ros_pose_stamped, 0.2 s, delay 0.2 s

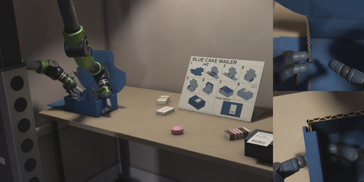R 373 -90 795, -36 -1 -93, 4 100 -2, 4, tips 0 -9 127, 12 12 128, -12 13 131. L 433 135 849, 56 -3 -83, -6 -100 0, 34, tips 0 26 130, 12 -25 131, -12 -26 131. Base. Camera -941 -1448 1423, 74 62 -26, 62 -78 -7
right_pose: {position: {x: 0.3728, y: -0.0904, z: 0.7949}, orientation: {x: -0.022, y: -0.983, z: 0.007, w: 0.181}}
right_gripper: {position: 0.0043}
right_thumb: {thumb_x: 0.0000, thumb_y: -0.0087, thumb_z: 0.1269}
right_index: {index_x: 0.0115, index_y: 0.0124, index_z: 0.1283}
right_middle: {middle_x: -0.0115, middle_y: 0.0130, middle_z: 0.1307}
left_pose: {position: {x: 0.4328, y: 0.1351, z: 0.8490}, orientation: {x: 0.956, y: -0.027, z: 0.292, w: 0.006}}
left_gripper: {position: 0.0341}
left_thumb: {thumb_x: 0.0000, thumb_y: 0.0258, thumb_z: 0.1297}
left_index: {index_x: 0.0115, index_y: -0.0253, index_z: 0.1307}
left_middle: {middle_x: -0.0115, middle_y: -0.0255, middle_z: 0.1310}
base: {forward: 0.0000, left: 0.0000, turn_left: 0.000}

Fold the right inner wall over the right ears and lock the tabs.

right_pose: {position: {x: 0.3727, y: -0.1470, z: 0.7934}, orientation: {x: -0.026, y: -0.983, z: 0.006, w: 0.182}}
right_gripper: {position: 0.0000}
right_thumb: {thumb_x: 0.0000, thumb_y: 0.0008, thumb_z: 0.1212}
right_index: {index_x: 0.0115, index_y: 0.0089, index_z: 0.1265}
right_middle: {middle_x: -0.0115, middle_y: -0.0010, middle_z: 0.1236}
left_pose: {position: {x: 0.4414, y: 0.1516, z: 0.8858}, orientation: {x: 0.943, y: -0.170, z: 0.286, w: -0.013}}
left_gripper: {position: 0.0338}
left_thumb: {thumb_x: 0.0000, thumb_y: 0.0257, thumb_z: 0.1298}
left_index: {index_x: 0.0115, index_y: -0.0260, index_z: 0.1313}
left_middle: {middle_x: -0.0115, middle_y: -0.0256, middle_z: 0.1308}
